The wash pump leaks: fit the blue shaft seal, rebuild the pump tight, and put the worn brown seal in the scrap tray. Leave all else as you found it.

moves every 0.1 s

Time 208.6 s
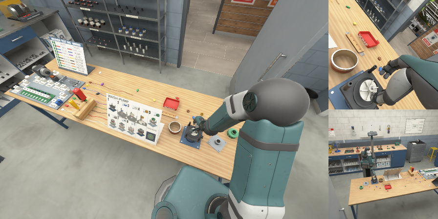C556 R553687340498600495506505600049t515515624i524579625m507579625e554549287 E535556

R512484521500503500500
R518497533500503500500
R524506542501504499500
R526513545502504499500
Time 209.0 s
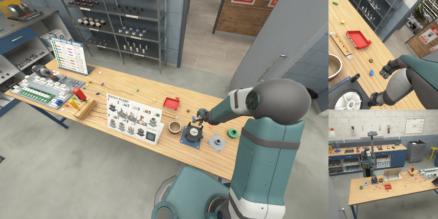C556 R561685355498600496512504599049t515515624i524579625m507579625e558550289 E535556

R526518544502504499500
R525525542502503499500
R525531541502503499500
R523535538503503499500
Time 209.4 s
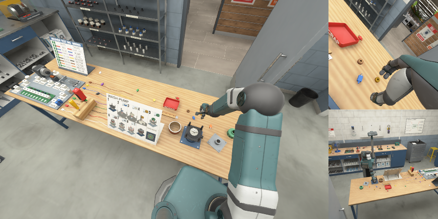C556 R571696373499600497516503599049t515515624i524579625m507579625e563564300 E535556

R522537536
R521537534502502499500
R519537532502502499500
R515532525
